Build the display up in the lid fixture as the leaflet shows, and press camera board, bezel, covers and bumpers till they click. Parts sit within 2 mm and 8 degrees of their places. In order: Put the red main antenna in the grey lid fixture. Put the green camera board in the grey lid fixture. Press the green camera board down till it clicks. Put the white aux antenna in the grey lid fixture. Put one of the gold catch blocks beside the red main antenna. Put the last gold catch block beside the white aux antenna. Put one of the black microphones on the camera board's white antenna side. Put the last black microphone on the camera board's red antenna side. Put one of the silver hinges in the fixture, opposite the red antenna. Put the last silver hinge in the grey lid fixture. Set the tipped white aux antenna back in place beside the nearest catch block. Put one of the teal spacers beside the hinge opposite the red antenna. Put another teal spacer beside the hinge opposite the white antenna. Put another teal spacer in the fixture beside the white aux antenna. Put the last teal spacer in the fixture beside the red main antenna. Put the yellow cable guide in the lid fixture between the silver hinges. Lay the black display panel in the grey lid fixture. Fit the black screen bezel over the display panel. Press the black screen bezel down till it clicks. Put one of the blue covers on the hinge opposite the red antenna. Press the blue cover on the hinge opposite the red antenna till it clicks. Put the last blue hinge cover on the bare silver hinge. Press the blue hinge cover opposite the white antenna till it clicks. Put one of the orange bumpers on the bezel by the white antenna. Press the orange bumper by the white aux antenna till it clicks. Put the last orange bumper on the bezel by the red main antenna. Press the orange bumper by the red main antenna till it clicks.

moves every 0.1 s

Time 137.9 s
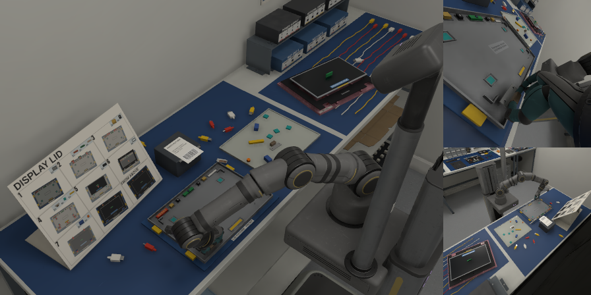C543 R494785449500600500565500576011t515523591i515555592m505537553e546713459

hold
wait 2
R501500501500498500500
R501502500500496500500
R501504500500496500500
R501506500
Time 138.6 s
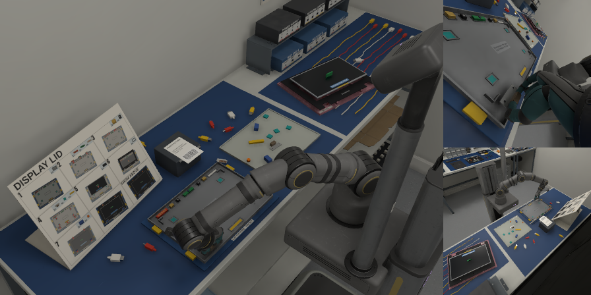C543 R494786449500600500562500578011t515523591i515555592m505537553e547713459

hold
hold
R500500501
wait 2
R500502501
R500505501
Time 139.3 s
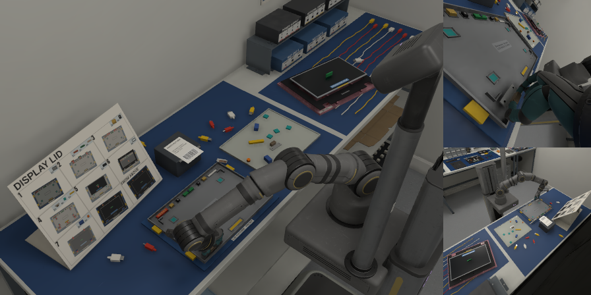C543 R494788449500600500562500578011t515523591i515555592m505537553e546713459

R500507501
R500507501
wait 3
Rt500506498i501492497
Rt500502499i500497499
Rt500499500i500501500
Rt500498500
Rt500497500i500502500
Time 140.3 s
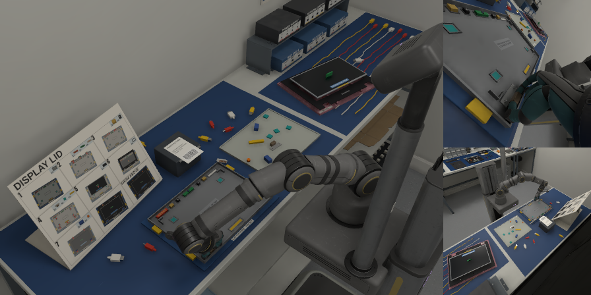C543 R494790449500600500562500578013t515521591i514556592m505537553e546715458

Rt500497500i500503500
Rt500497500i500504500
Ri500502500
Rt499497500
hold
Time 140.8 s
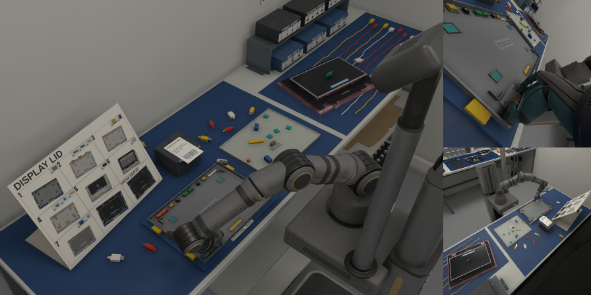C543 R494790449500600500562500578017t515519590i514559592m505537553e546715458

Rt499497500
hold
hold
hold
hold
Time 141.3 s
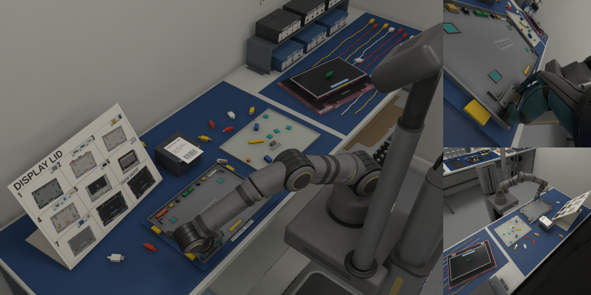C543 R494790449500600500562500578018t514518590i514559592m505537553e546715458

hold
R500496501
R501491501500499500500t499498501i499501500
R501482506500495500500i500501500
R501474513500490500500t500501500m500499504
R500468527500479500500i500501500m500500505e516466515
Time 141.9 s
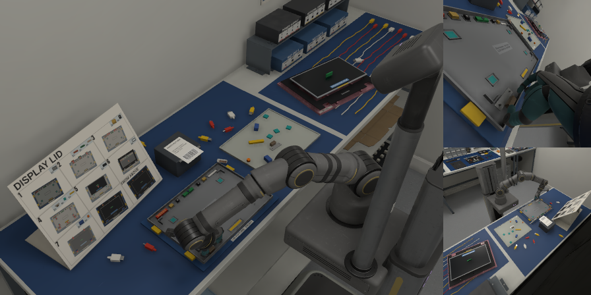C543 R494785450500600500559500581020t514516591i514560592m505537553e548711459

R500467540500469500500m500500506
R501471551500460500500t500501500m500500505
R502477558500454500500m500500504
R502485562500451500500m500500503
R501492564501450500500m500500502
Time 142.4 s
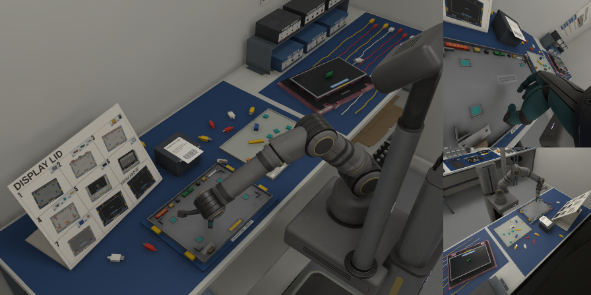C543 R494774470500600499508501600018t514518591i514561592m505537561e560692470

R502497564501449500500
R502499562501450500500
R502500559500452500500
R502500553500457500500
R502500542500466500500
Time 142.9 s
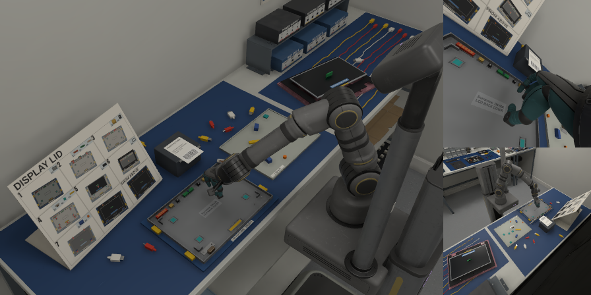C543 R494774495500600500442500581018t514518591i514561592m505537562e576682481

R501499529500476500500
R500499516500487500500
hold
hold
hold
hold
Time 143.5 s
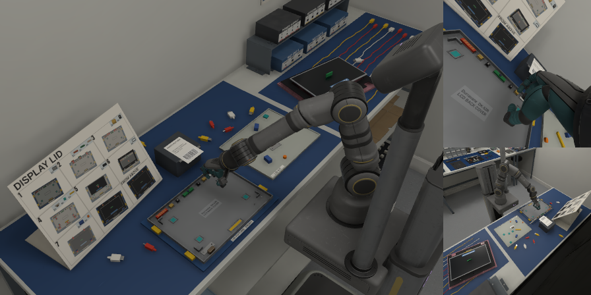C543 R494774502500600500426500567018t514518591i514561592m505537562e579681484

B498498500
B492490500
B482478499
B473467499
B466458498
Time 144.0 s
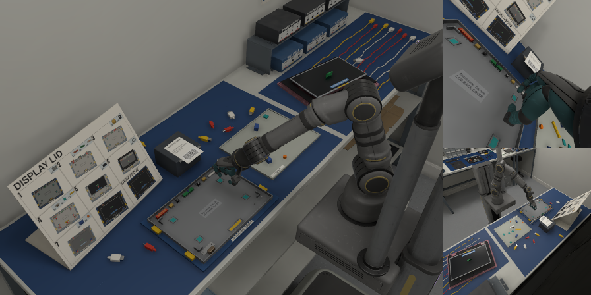C543 R506774505500600500426500567018t514518591i514561592m505537562e589681486

B462452498
B459449498
B459450498
B462454498
B468461499
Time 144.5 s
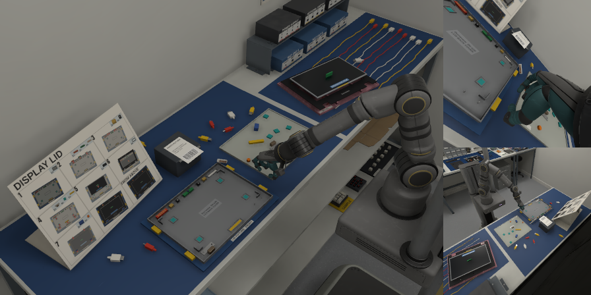C543 R538773512500600500427500568018t514518591i514561592m505537562e620681492

B475470499
B484480499
hold
hold
hold
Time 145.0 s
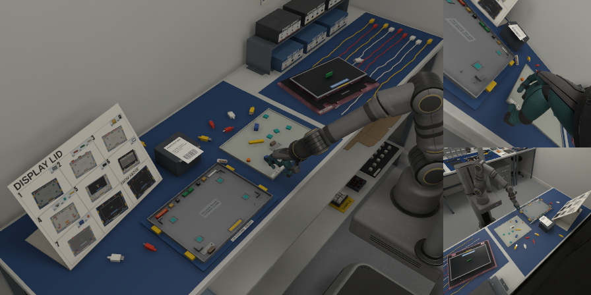C543 R546774513500600500427500568018t514518591i514561592m505537562e631681494

hold
hold
hold
hold
R500500506500496500500
R500500512500491500500
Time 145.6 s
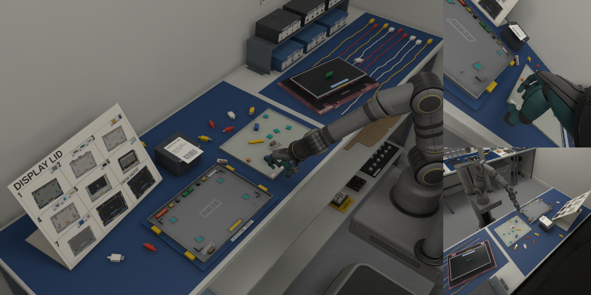C543 R546774513500600500426500567018t514518591i514561592m505537562e631681494

R501500522500482500500
R501500530499475500500
R501500534499472500500
R501500535500472500500
R501499535501473501500
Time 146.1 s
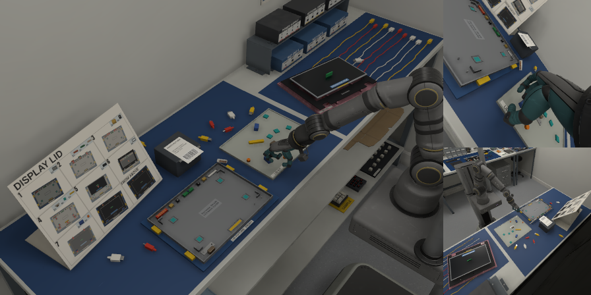C543 R546774524501600499409501541018t514518591i514561592m505537562e632681500

R500499535501473501500e507507543
R501499540500468500500e509513555
R500498546499462500500
R500497552499457501500
R500497557499454502500
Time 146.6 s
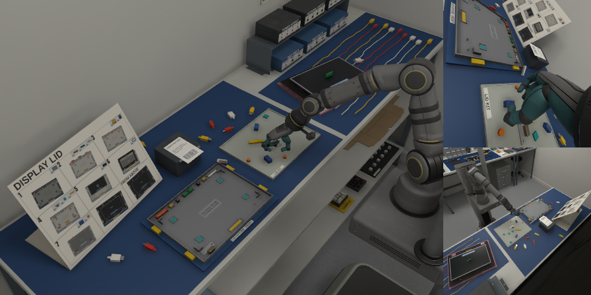C543 R546774540502600500400502495018t514518591i514561592m505537562e635687523

R501501558499453502500
R501506557500454501500
R502514549500460501500
R502520539500468500500
R502524526500479500500
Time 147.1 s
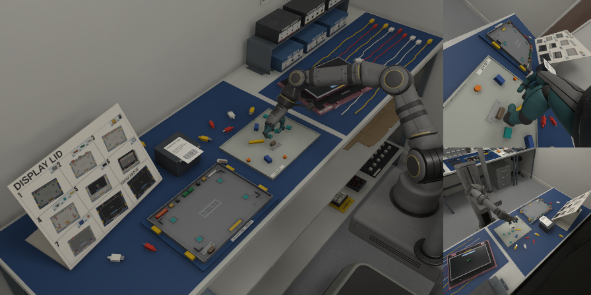C543 R546777562500600500421500438018t514518591i514561592m505537562e631709546

R501524514
R501519506501495500500
R501513502
R500507500
R500503500
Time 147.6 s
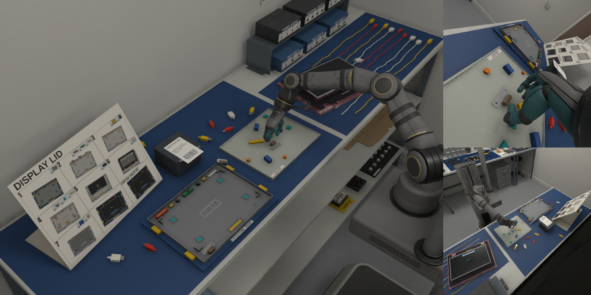C543 R546784566500600500428500430018t514518591i514561592m505537562e628716548

hold
hold
R501503500500501500500
R501507500
R501512499500502500500
R501514499
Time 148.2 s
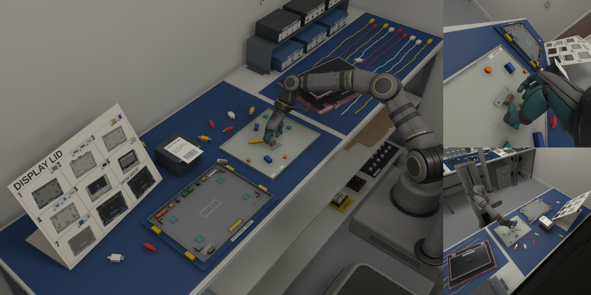C543 R546787565500600500428500431018t514518591i514561592m505537562e628717549

R501514499500502500500
R501512499
hold
hold
R500501500
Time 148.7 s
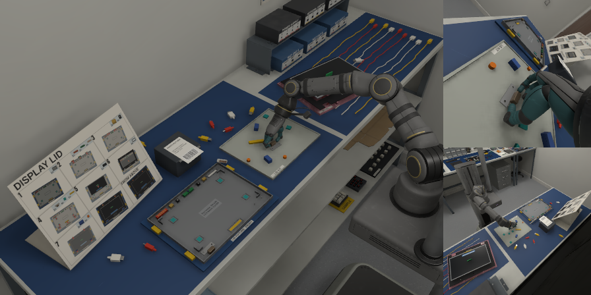C543 R547791565500600500426500432018t514518591i514561592m505537562e628718549

R500500500t500503500i500497500
Rt500505500i500495500
hold
Ri501495500
Ri501495500
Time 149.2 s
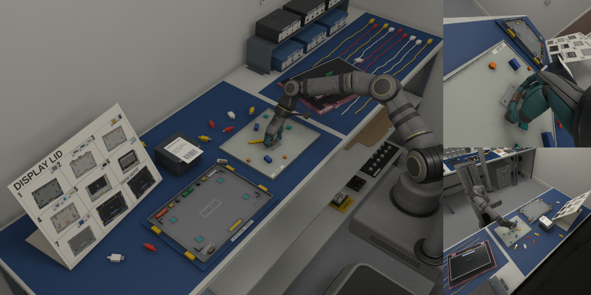C543 R547791565500600500426500432012t514522591i514556592m505537562e628718549

Rt500500499i500497499
Rt501504498i501495497m500500498
Rt501508496i501492495m500500497
Ri501493496
Rt501510496i502491496m500500497
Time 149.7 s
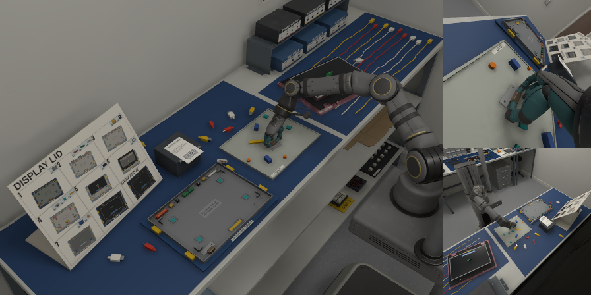C543 R547791565500600500426500432011t515522590i515555591m505537560e628718549

Rt501509497i502490496m500500497
hold
Rt500509497m500500497
hold
hold
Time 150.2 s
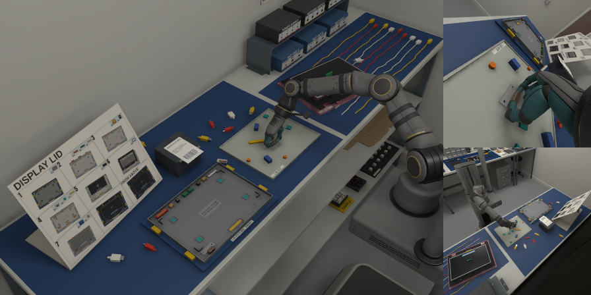C543 R547791565500600500426500432010t515523591i515555592m505537555e628718549

Rm500500498
hold
R500499499
hold
Rm500501499
hold
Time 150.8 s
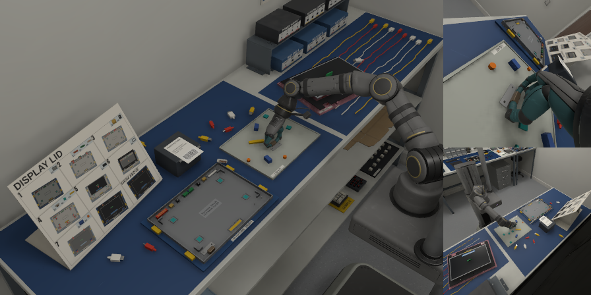C543 R547791565500600500426500432011t514523591i515555592m505538553e628718549

hold
R500493500
R500484500500501500500
R500471500500505500500
R501463500500510500500
R501466500500521500500
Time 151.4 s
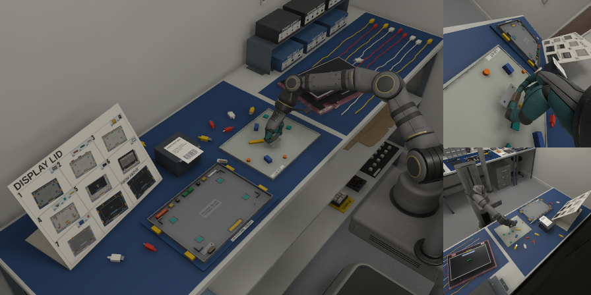C543 R546784565500600501423500436011t514523591i515555592m505538553e630713548

R502475499499531500500
R506487494499540500500
R513494488499546500500
R523498479500549500500
R532500471500550500500
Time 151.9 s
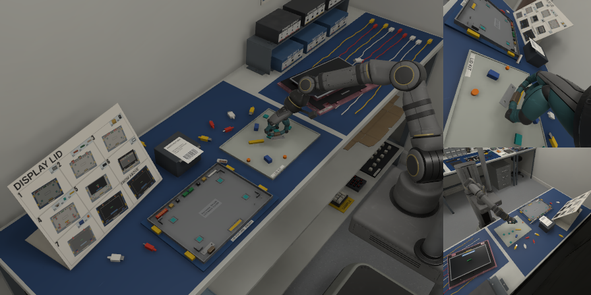C543 R550777561500600499401500485011t514523591i515555592m505538553e638696537

R539501465500550500500
R542502464500548499500
R536501470501539500500
R526499478501529500500
R518498485500521500500
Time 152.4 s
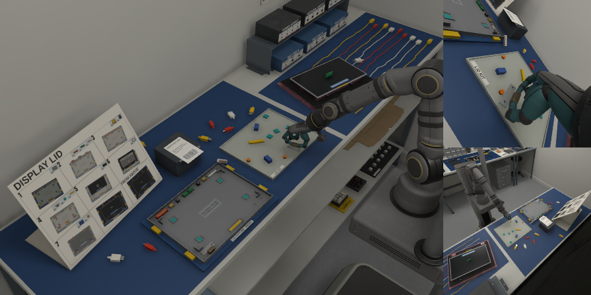C543 R565778548500600501411500546011t514523591i515555592m505538553e640680508

R515499487499517500500
R514499488499516500500
R514499488500515500500
R512499489500515500500
R509499493501512500500
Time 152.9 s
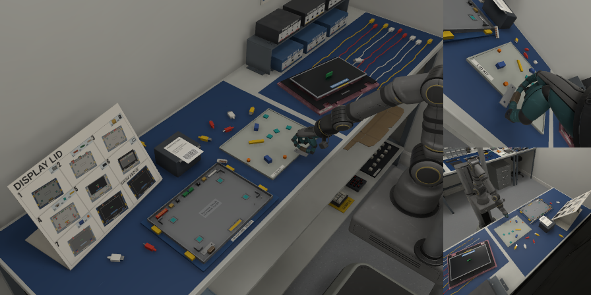C543 R571777543500600500424500564011t514523591i515555592m505538553e642678498

hold
hold
hold
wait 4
R499500501
hold
